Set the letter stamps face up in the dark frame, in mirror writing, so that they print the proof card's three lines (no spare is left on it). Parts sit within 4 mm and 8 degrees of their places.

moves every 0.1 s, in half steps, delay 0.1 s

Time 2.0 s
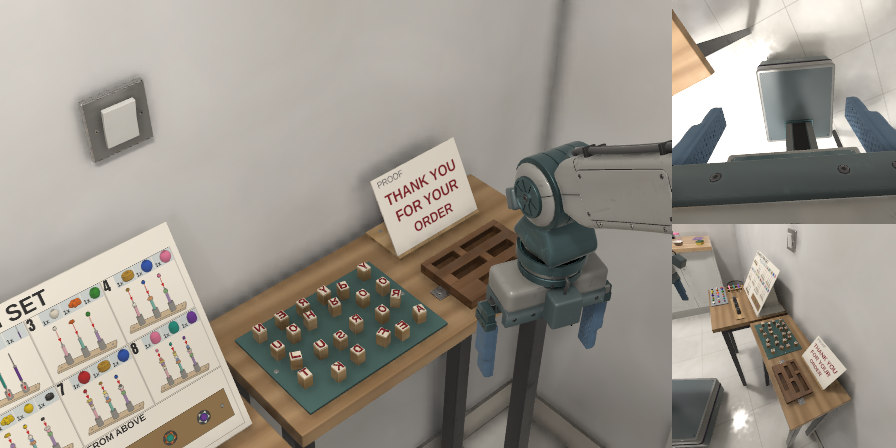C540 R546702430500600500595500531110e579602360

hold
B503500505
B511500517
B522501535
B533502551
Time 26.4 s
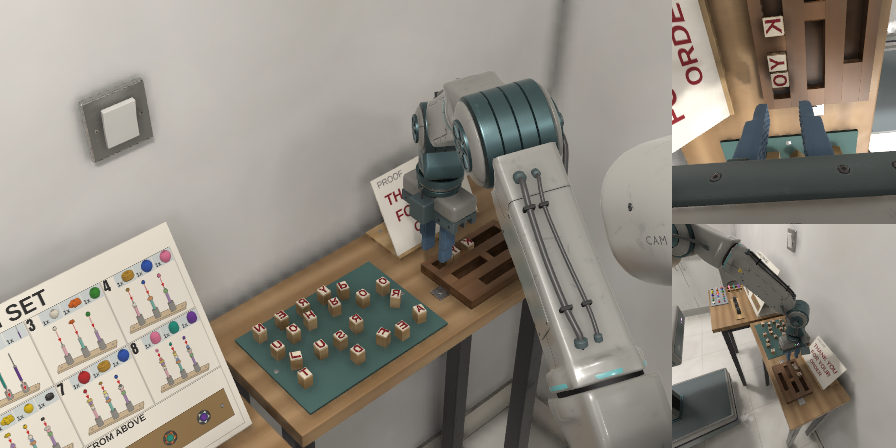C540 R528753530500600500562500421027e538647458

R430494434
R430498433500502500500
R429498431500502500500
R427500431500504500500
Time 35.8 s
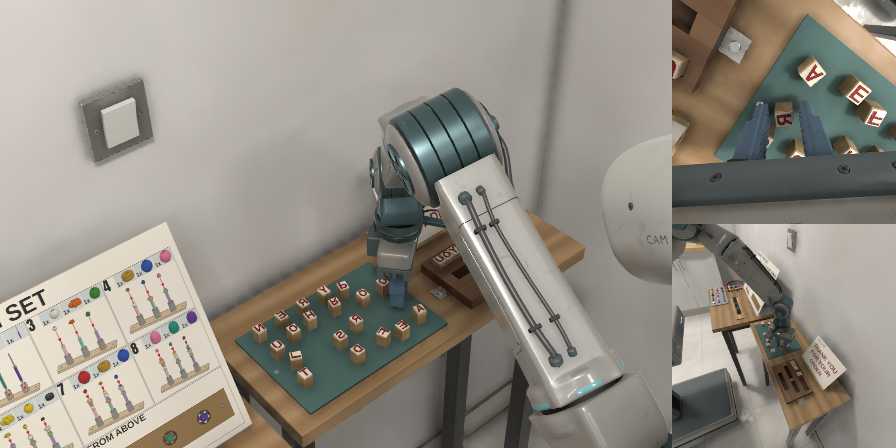C540 R514760514500600500480500402027e520644448

hold
hold
R500500500500500500473
hold
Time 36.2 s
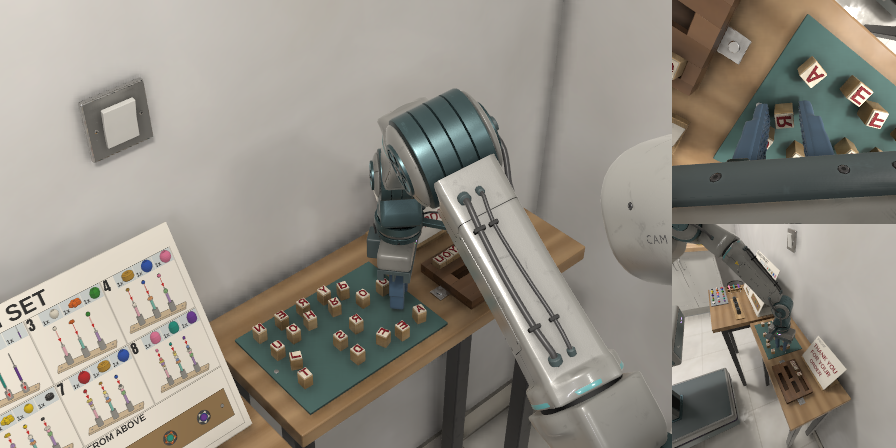C540 R514761514500600500480500402027e520645449

hold
hold
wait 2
R500478500
R503456501500498500500
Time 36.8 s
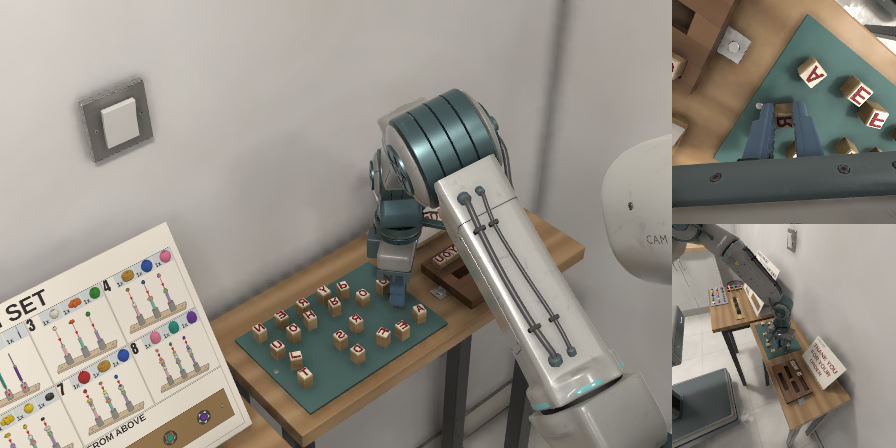C540 R514761514500600500480500402016e520645449

R510450505500486500500
R522462509498474501500
R543476518498468501500
R559486525500466500500
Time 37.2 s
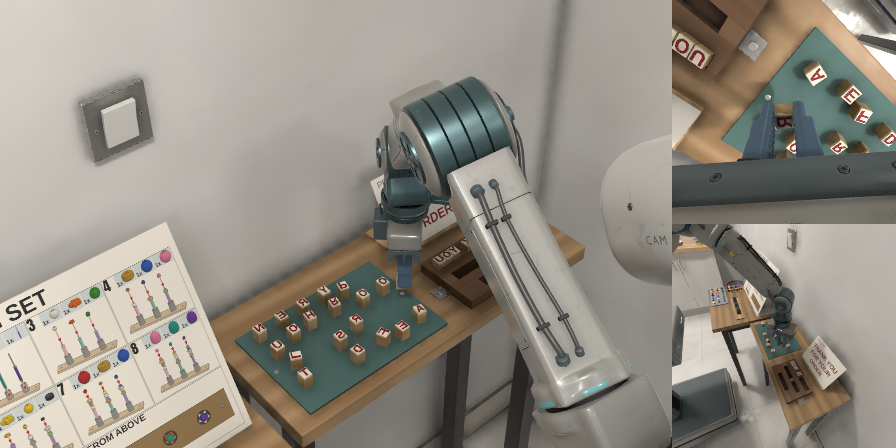C540 R517751516500600500493500400016e523640446

R570494527500466500500
R573498530500466500500
R576500531501466502500
R575500529500466500500
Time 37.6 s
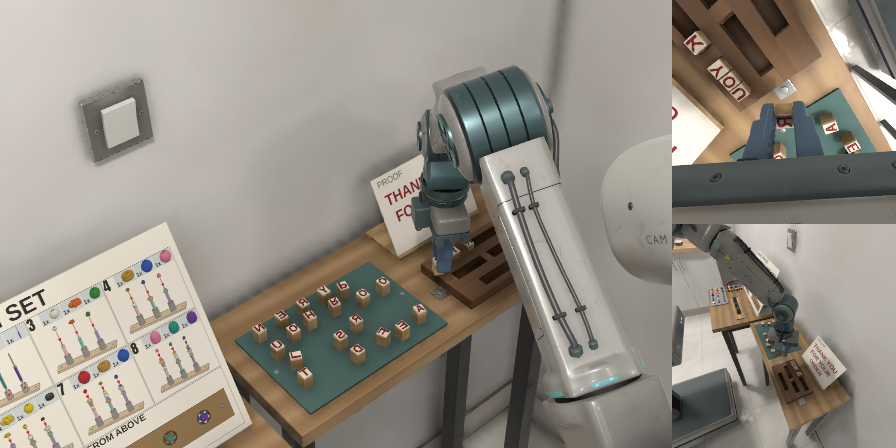C540 R532750521500600500518500402016e533639450

R575500529500466500500
R573502530500466500500
R571502529500468500500
R566504526500468500500
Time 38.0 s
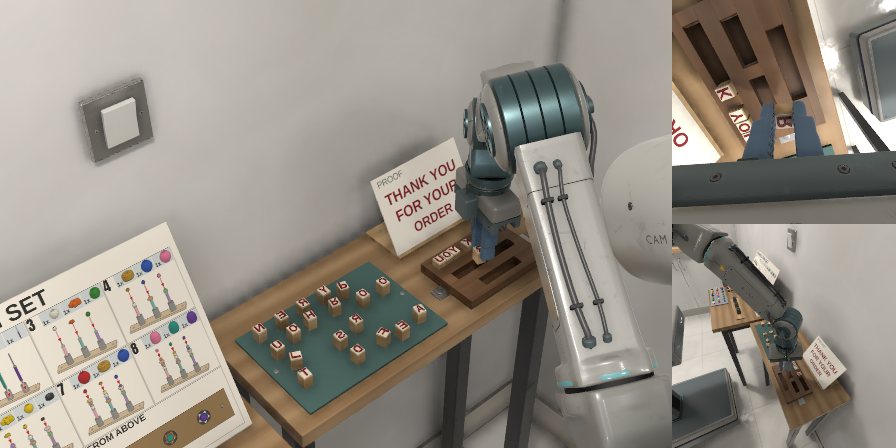C540 R549750527500600500542500409016e544641455

R550514520500466500500
R535522513500468500500
R515526507500480500500
R505524502
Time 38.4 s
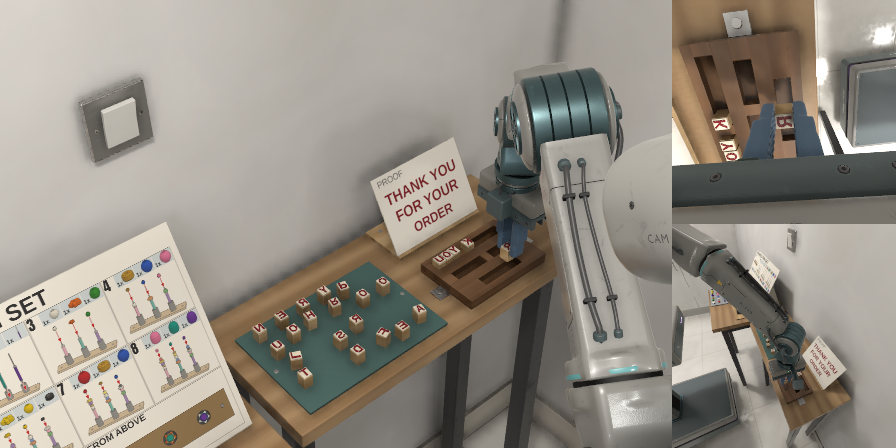C540 R558754531500600500562500421016e552645459

R500516500
hold
hold
hold
hold
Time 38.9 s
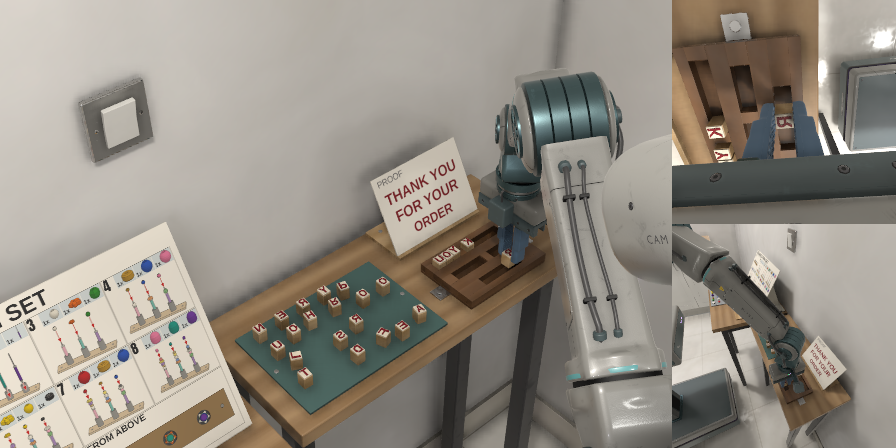C540 R558756531500600500563500422016e553647460

R498502501
R498506501
R499510498
R499512498
R500512500
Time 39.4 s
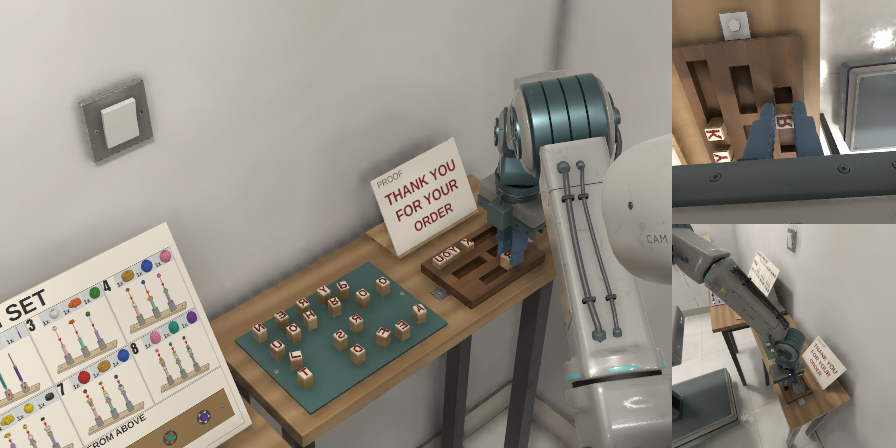C540 R558758531500600500563500422016e552648461

R500512500
R500510500
R500508500
hold
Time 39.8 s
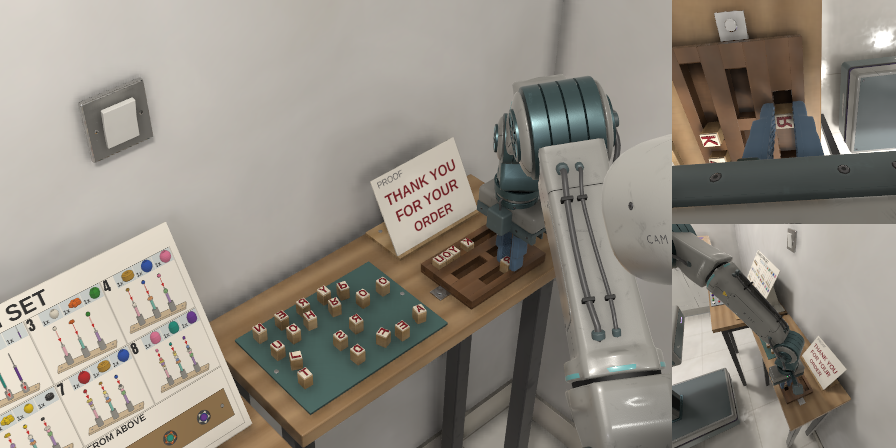C540 R558760531500600500563500422016e552649462

hold
R500500500500500500511
hold
hold
hold
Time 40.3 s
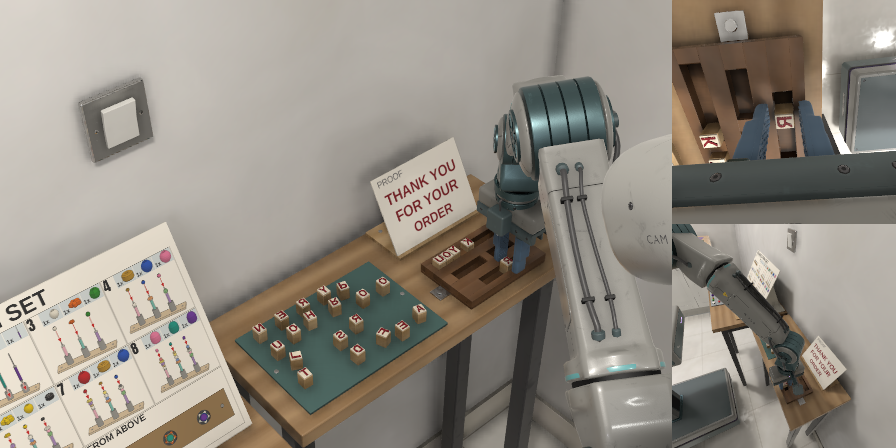C540 R558761531500600500563500422027e552649462

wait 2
R499482498
R493464494
R477458483500498500500
R458466469
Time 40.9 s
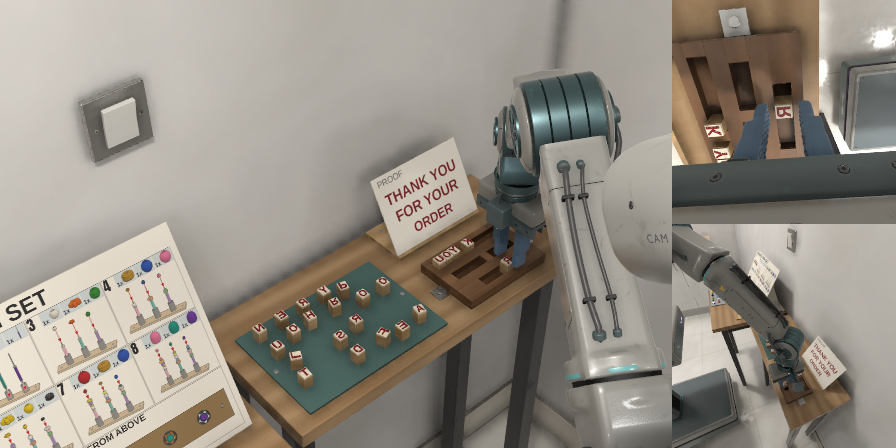C540 R557756530500600500563500422027e552647460

R437478453
R422486442
R413492434500498500500e462462461
R412496431
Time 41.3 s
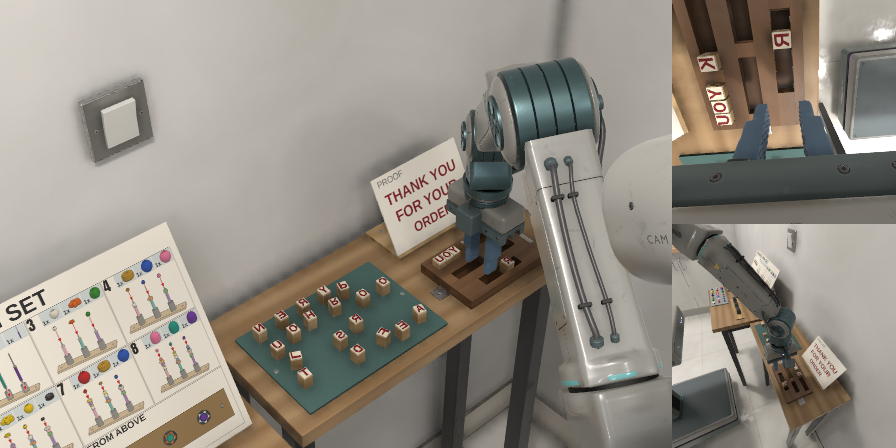C540 R543752520500600500563500423027e545639454

R411500429
R409500430
R408500432500498500500
R411500433
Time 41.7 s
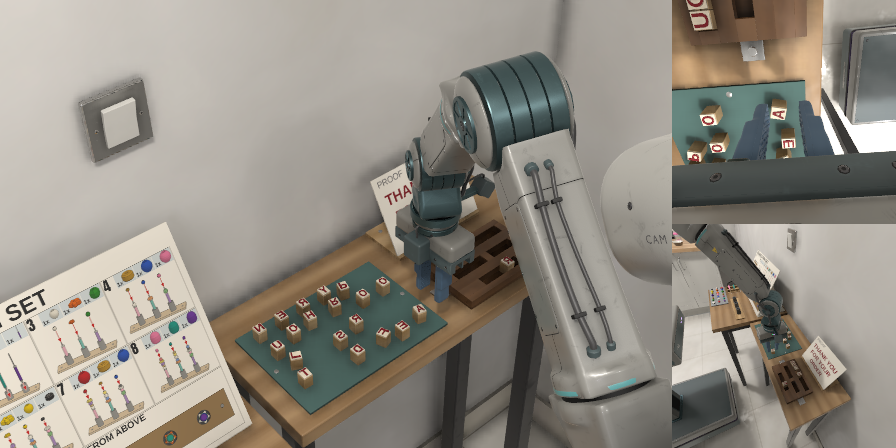C540 R523751505500600500564500423027e536632445

R412498433
R416500436
R427510444500498500500
R442520454
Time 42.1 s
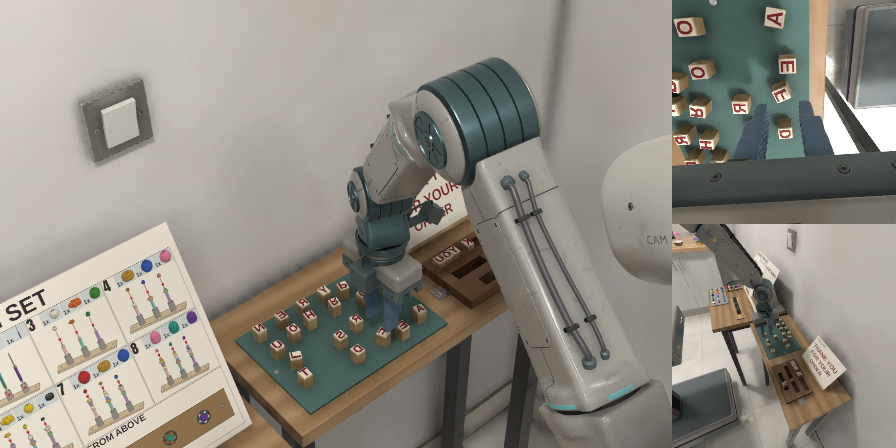C540 R505752492500600500565500424027e526629437

R461522470
R476518481
hold
hold
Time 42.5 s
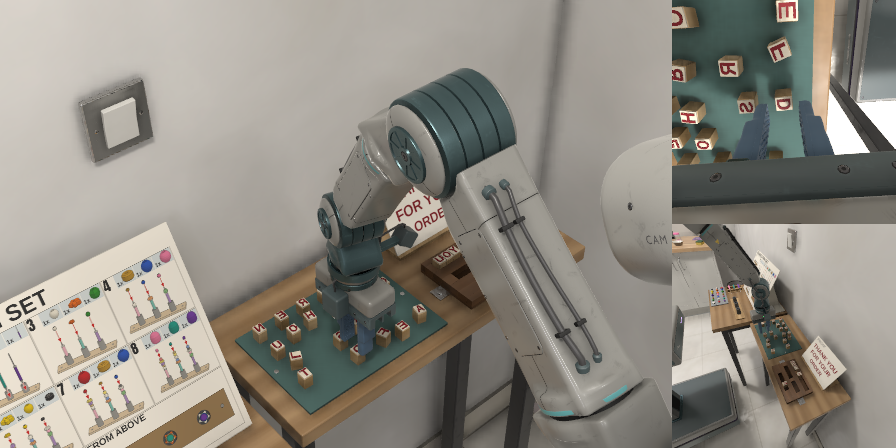C540 R497756486500600500565500424027e520630434

R500500500
hold
R500502500
R502510499498498501500
R502518499
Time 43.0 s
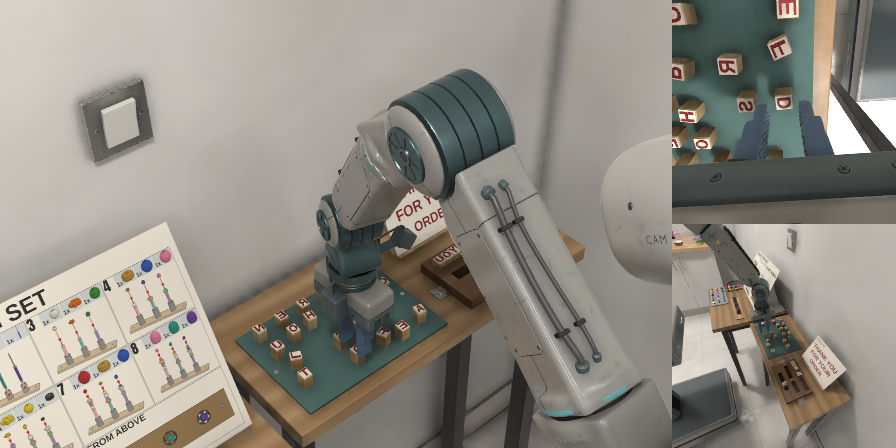C540 R497757486500600500566500425027e520631435

R500520500
R500516500
R500512500
hold
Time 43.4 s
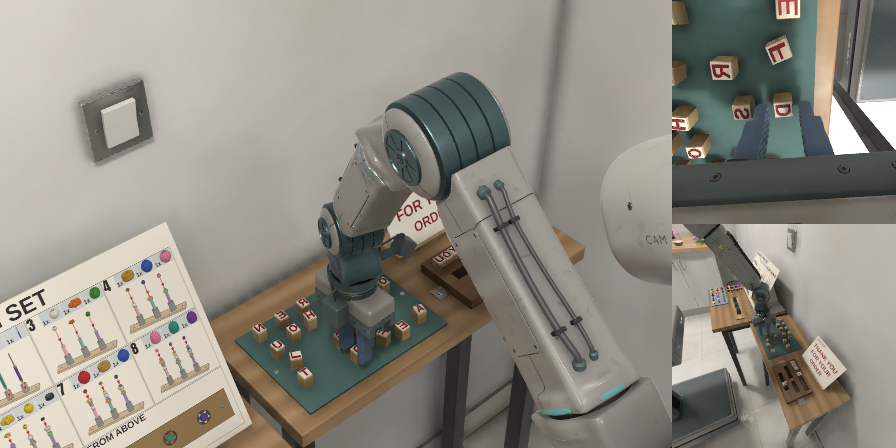C540 R497760486500600499566500425027e519633436

hold
R500500500500500500473
hold
hold
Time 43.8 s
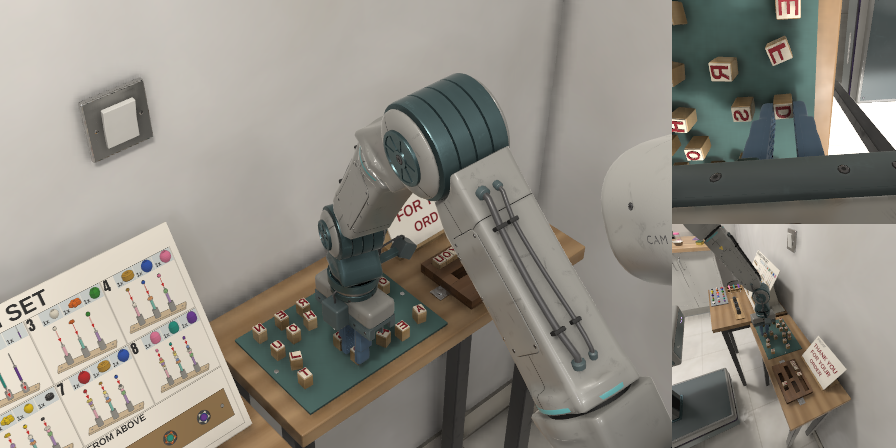C540 R497760486500600499566500425016e519633437

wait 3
R500478500
R503456501
R512452508
R524462519
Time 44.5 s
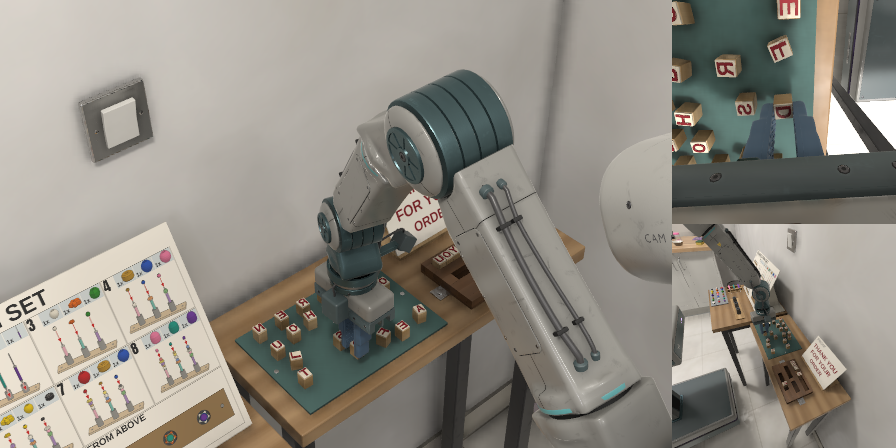C540 R497756486500600500566500425016e520630435

R546476536500502500500
R563486549
R573494556500502500500
R578498558
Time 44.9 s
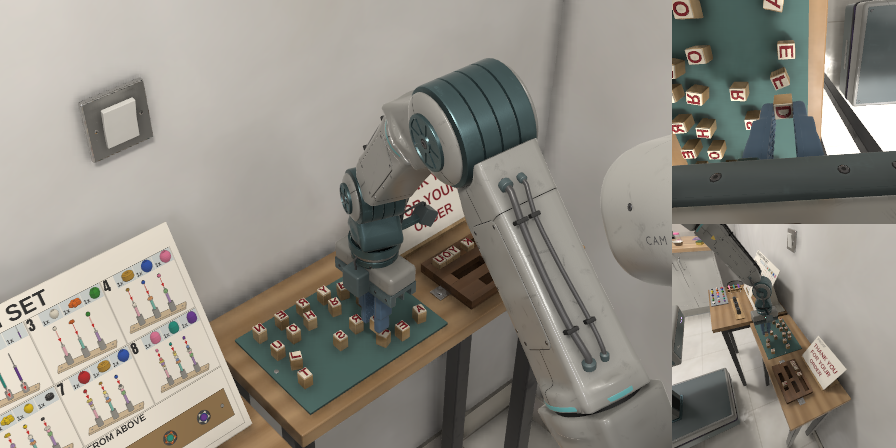C540 R506750493500600500565500424016e526628436

R581500561
R581500561502502499500
R579500562e546518536
R578502560500502500500
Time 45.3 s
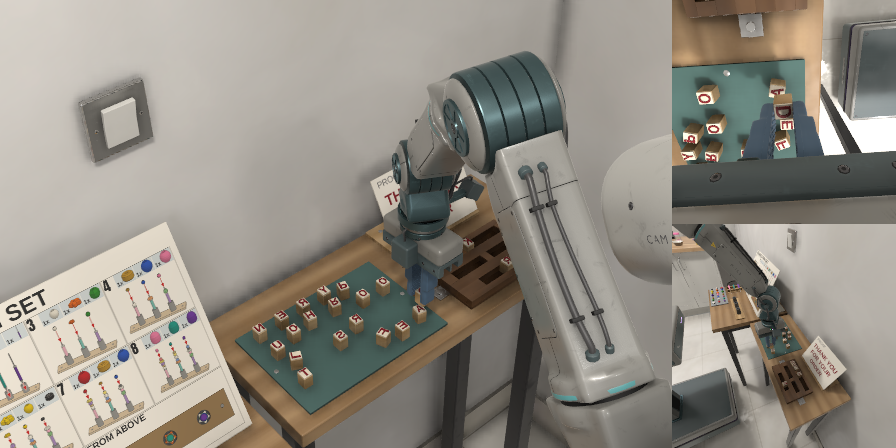C540 R525750507500600500564500423016e537632445

R581500561
R580500559
R575502557
R569506553502502499500
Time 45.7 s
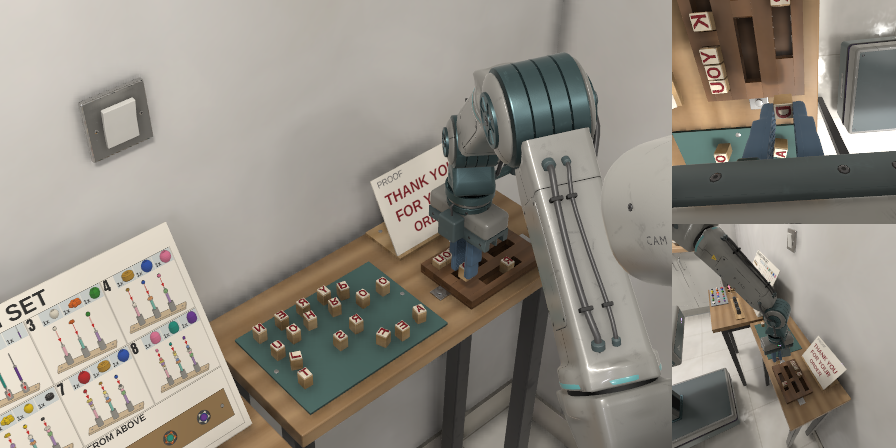C540 R540750518500600500564500423016e544636451

R554514541
R536520527500502500500
R518524513
R506524504
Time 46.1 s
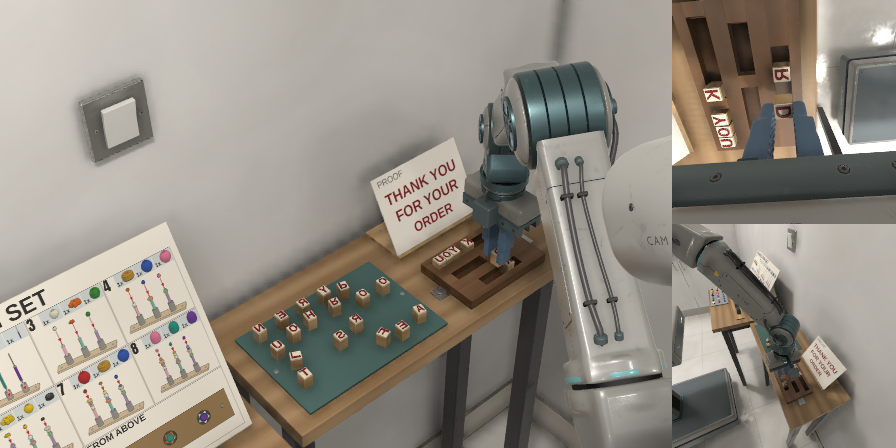C540 R552753527500600500563500422016e550642457

hold
R497504499
hold
R500500500
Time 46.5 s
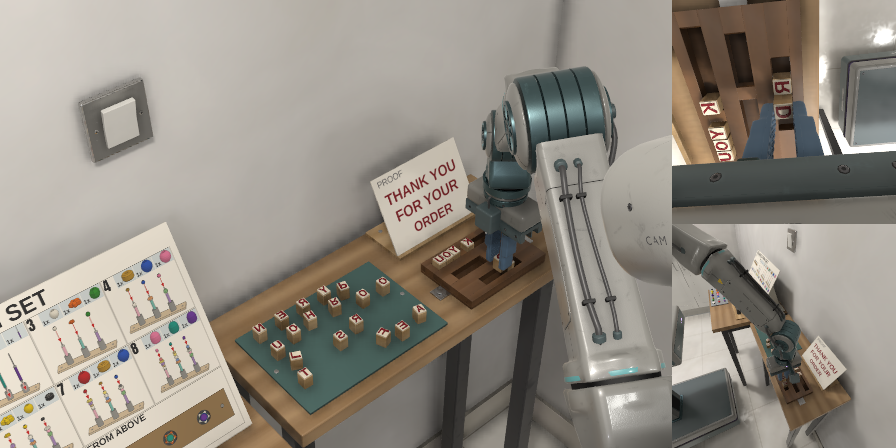C540 R553756527500600500563500422016e550644458

hold
R500504500
R500508500
R500510500
R502510499
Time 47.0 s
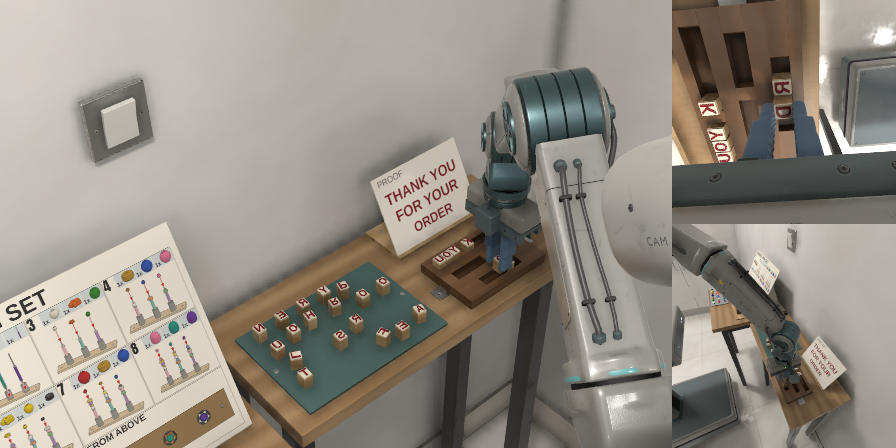C540 R553757527500600500563500422016e550644458

R502512499
R501512502
R501512502
R501508502
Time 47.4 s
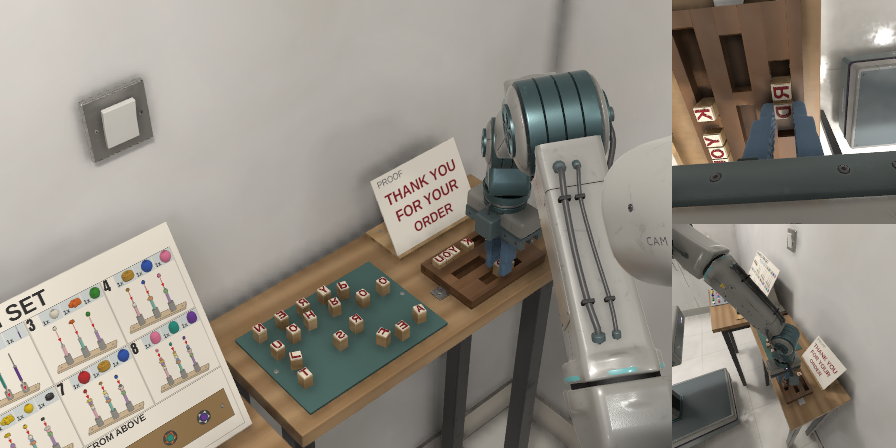C540 R553759527500600500563500422016e550646459

R502504499
hold
hold
R500502500500500500511
hold
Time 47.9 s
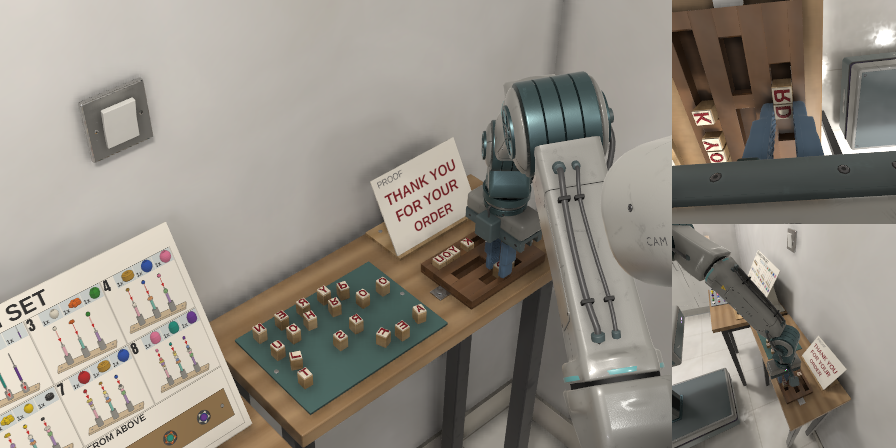C540 R553760527500600500563500422016e550646460

R500500500
hold
hold
hold
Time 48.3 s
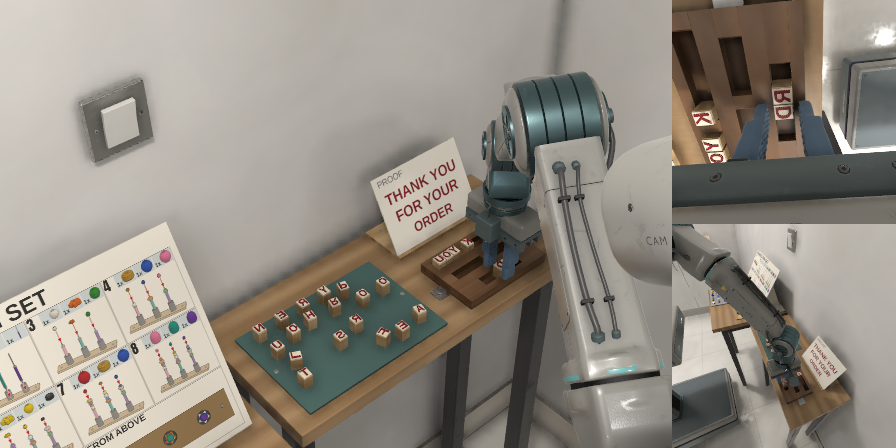C540 R553760527500600500563500422027e550646460

R497482499
R493464494
R478458483
R460468468
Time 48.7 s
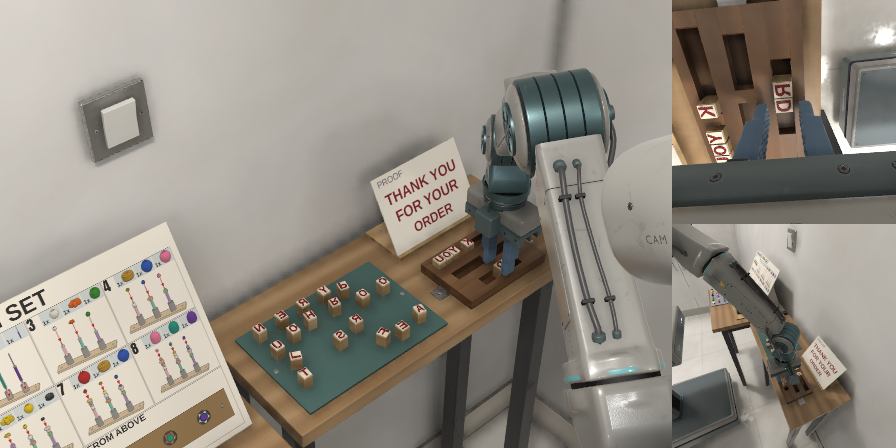C540 R553756527500600500563500422027e550644458

R439478452
R426488440
R418494435
R415498434
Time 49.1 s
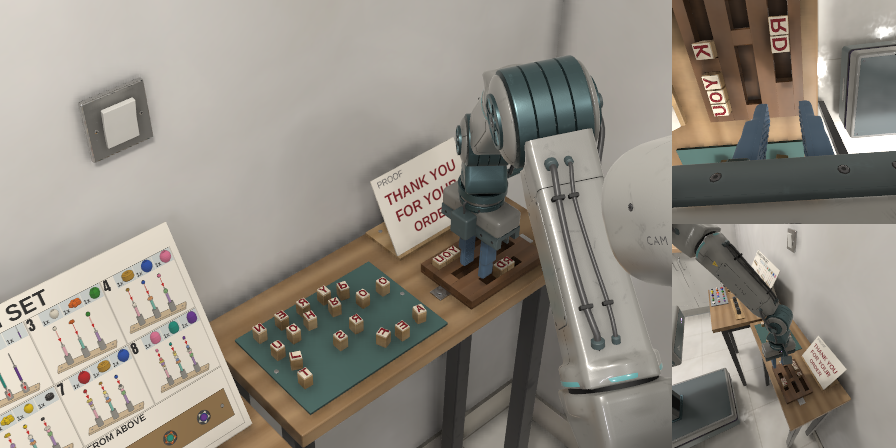C540 R541751518500600500563500422027e544636451

R415500434
R420502434
R429510443
R444518455
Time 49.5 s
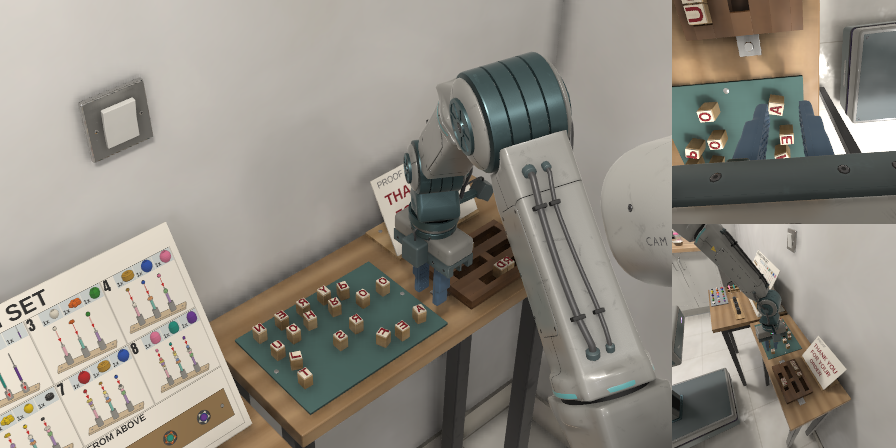C540 R521752503500600500563500422027e532631442

R463522471
R478518483
R491510493
R497504497
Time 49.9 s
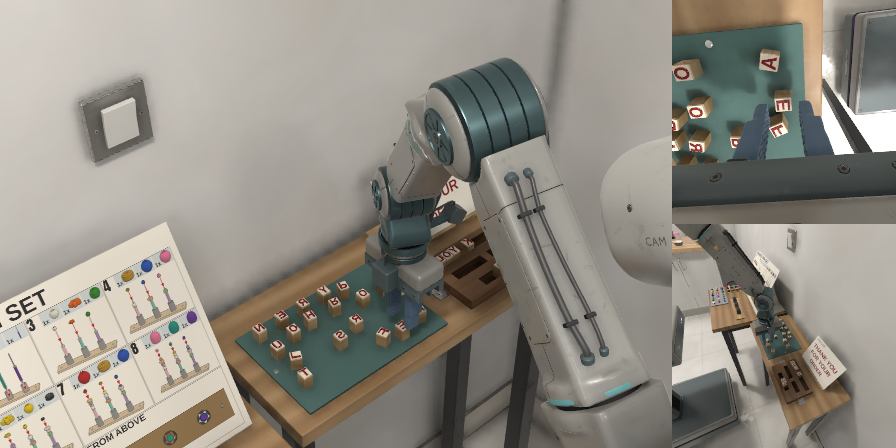C540 R514756497500600500563500422027e528632441

hold
hold
R500510500
R500518500
R500522500
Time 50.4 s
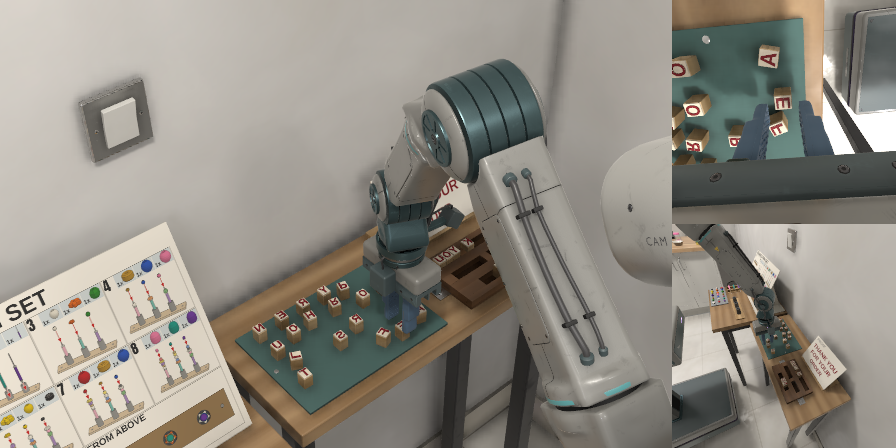C540 R514757497500600500563500422027e528632441

R500518500
R500512500
hold
R500502500
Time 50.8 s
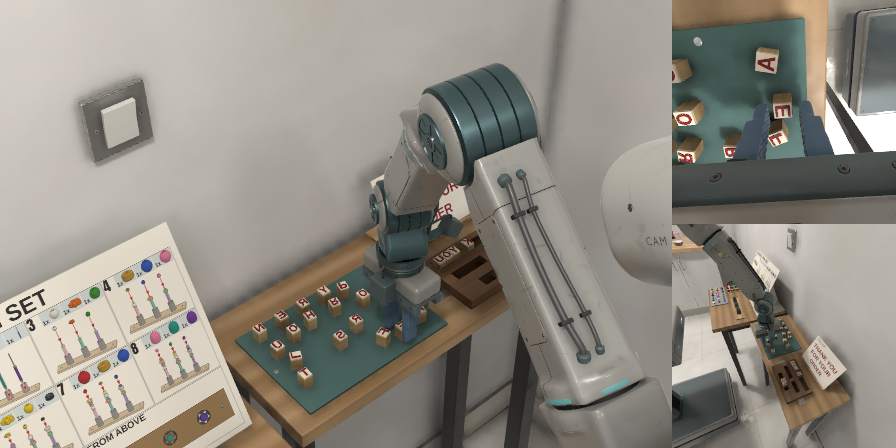C540 R514760497500600500563500422027e527634443

R500500500500500500473
hold
hold
hold
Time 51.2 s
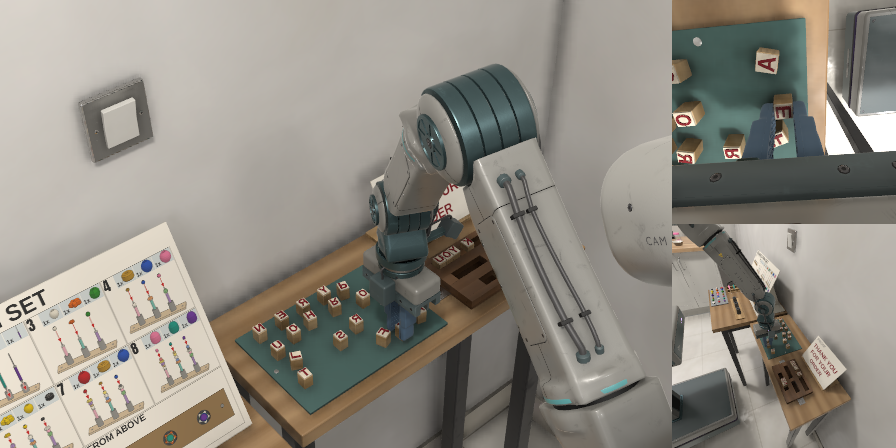C540 R514761497500600500563500422016e527634443

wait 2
R500478500
R503456501
R512452508
R523464517
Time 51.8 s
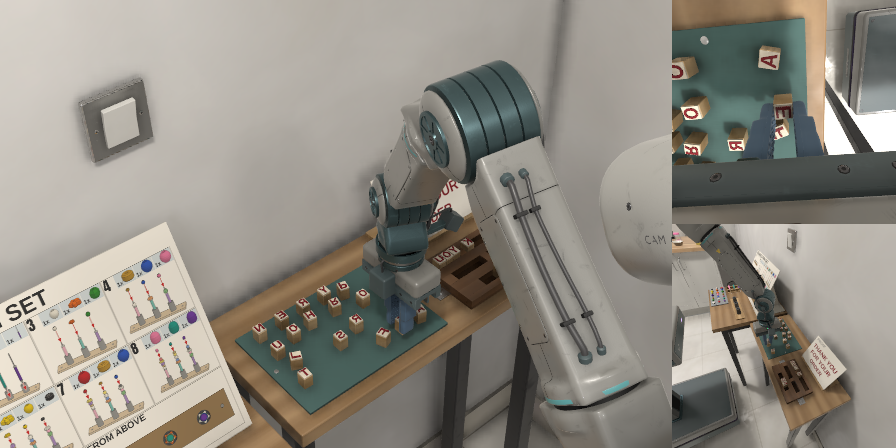C540 R514756497500600500563500422016e528632441

R541476534
R558486546
R571494557e542512531
R576498559e543516535
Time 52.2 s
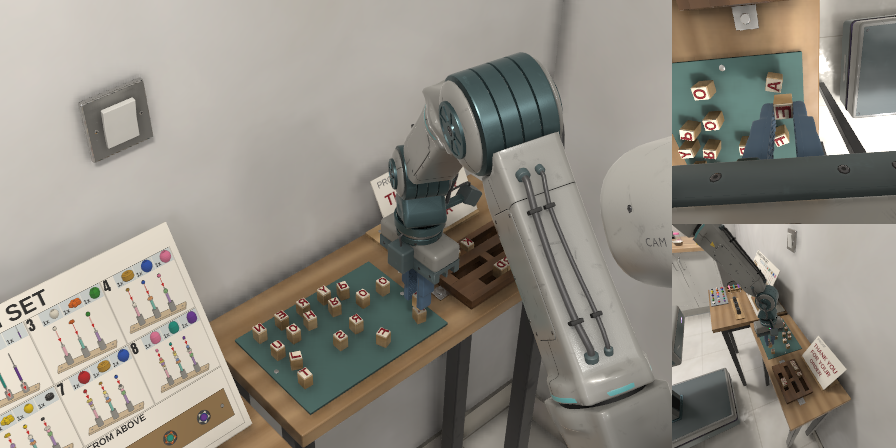C540 R522750503500600500563500422016e533630442

R576500559e541520536
R573500558
R570504555
R567506552
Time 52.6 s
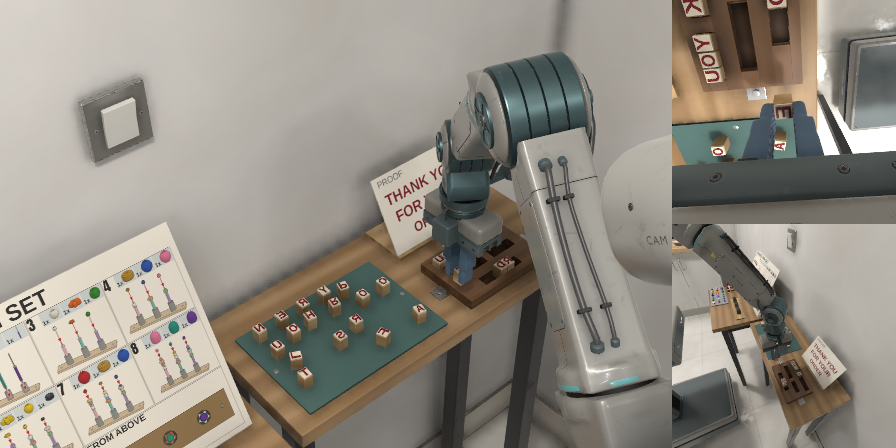C540 R538750515500600500563500422016e542635449

R551512538
R533520526
R515524511
R506524504
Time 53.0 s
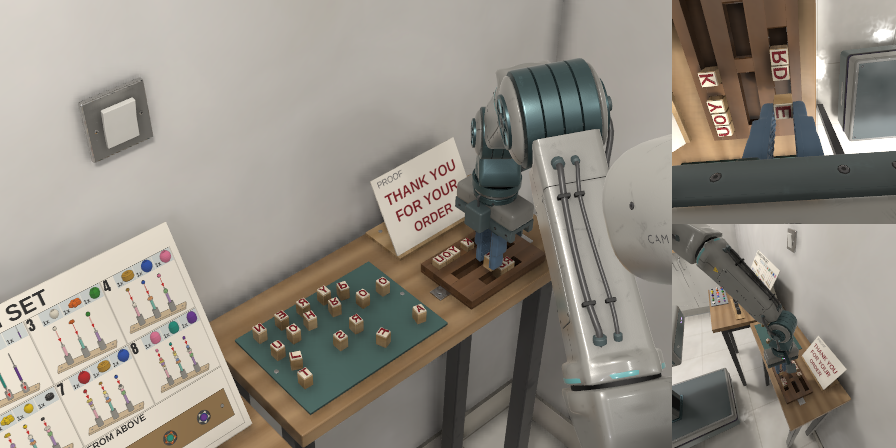C540 R549753524500600500563500422016e548640455

R500514500
hold
hold
R500500500
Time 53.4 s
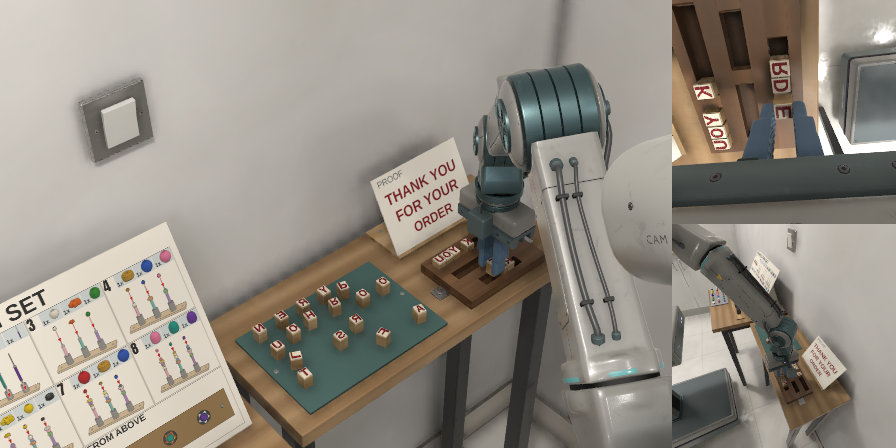C540 R550756524500600500563500422016e548642457

hold
R500504500
R500508500
R500510500
R500512500
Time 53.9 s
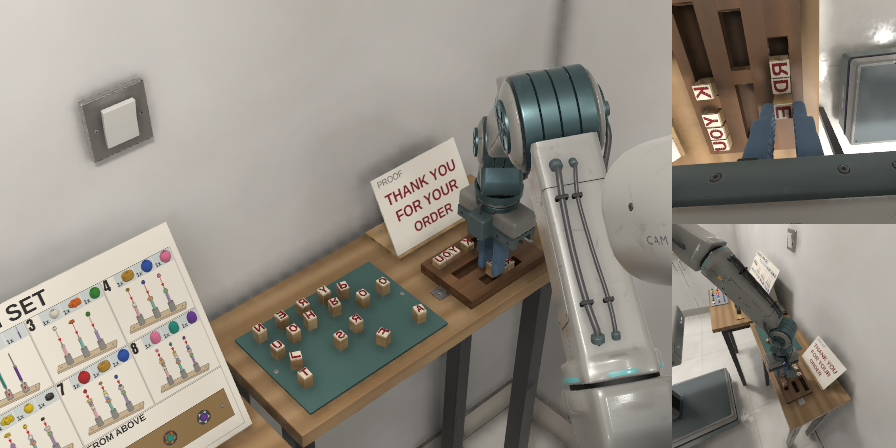C540 R550757524500600500563500422016e548643457

R501512502
R503510501
R503510501
R502510499
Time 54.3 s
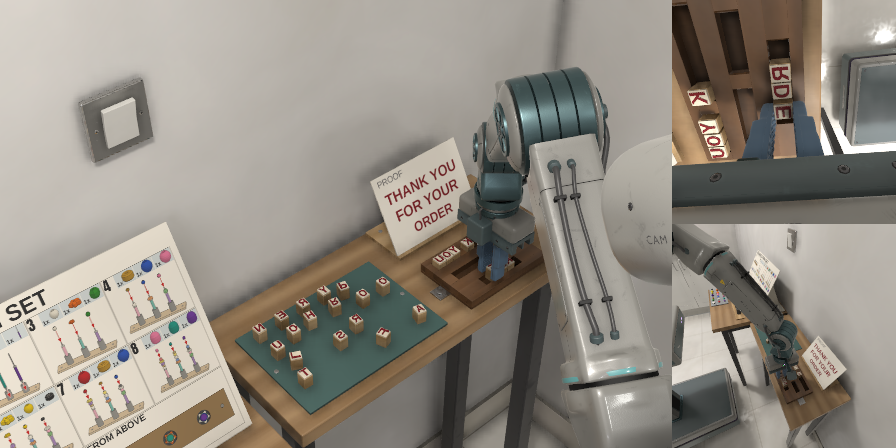C540 R550759525500600500563500422016e548644458

hold
hold
R500500500
hold
R500500500500500500511
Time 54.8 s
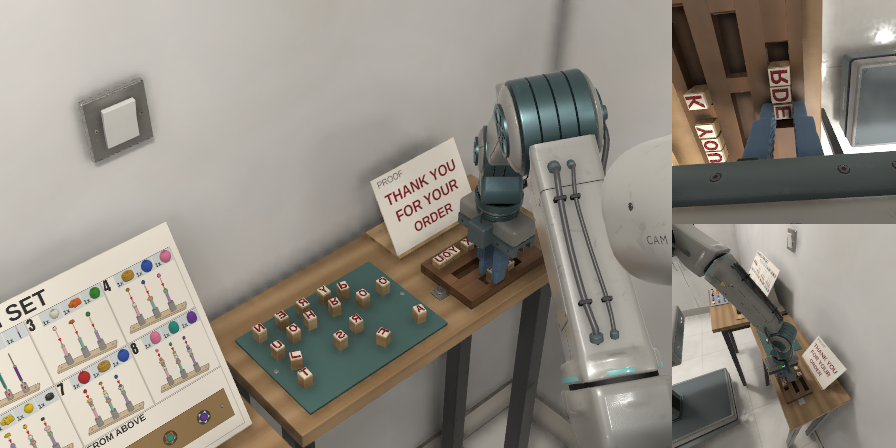C540 R550760525500600500563500422016e548645458

hold
hold
hold
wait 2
R497480499
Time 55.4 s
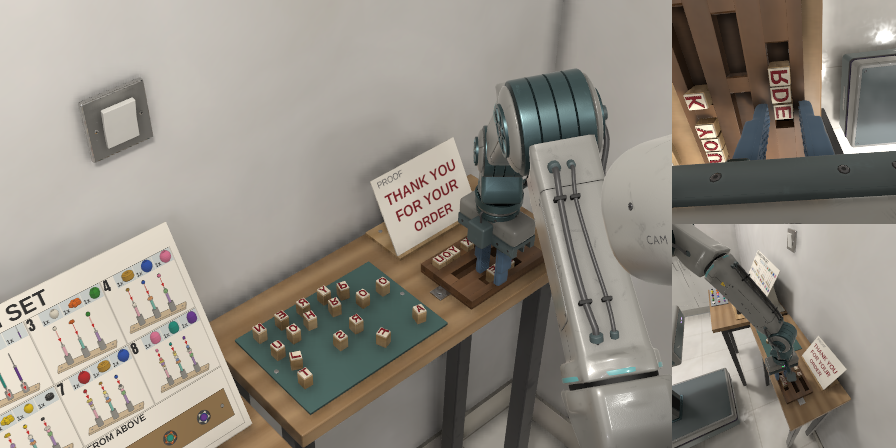C540 R550760525500600500563500422027e548645458

R490464497
R471460492
R449468485
R423478478
